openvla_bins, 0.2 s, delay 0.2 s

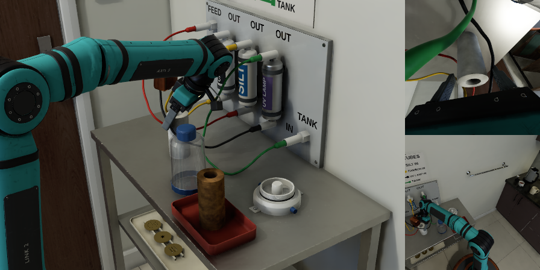R -73 -45 1421, -43 65 62, -48 42 -77, 82. Camera 719, -4 -89 -46

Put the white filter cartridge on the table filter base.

128 128 127 128 128 128 96
